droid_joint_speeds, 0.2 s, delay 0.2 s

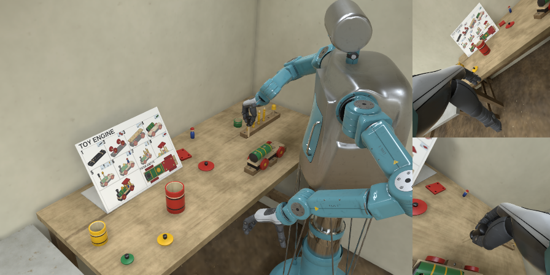R joints 35 59 -59 136 22 -111 112, 345 -309 197, 0 0 -100, 62 -78 0, 11, tips 14 33 124, 21 61 125, 4 57 125. L joints 90 105 -126 130 58 -25 9, 285 375 176, 1 0 -100, -89 45 -1, 96, tips 15 12 123, 21 -106 124, 4 -106 125. Torso joints 448. Base. Camera 368 1275 1092, 9 -84 -53, -99 -10 -1

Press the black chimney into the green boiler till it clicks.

[1.42, -0.39, -1.70, 0.05, 0.63, -0.05, 1.22, 1.00, 0.000, 0.000, 0.000, 0.000, 0.000, 0.000, 0.000, 0.000, 0.000, -0.01, 0.00, -0.01, -0.01, 0.01, 0.02, -0.01, 0.00, 0.000, 0.000, 0.000, 0.000, 0.000, 0.000, 0.000, 0.000, 0.000, 0.003, 0.000, 0.000, 0.00]
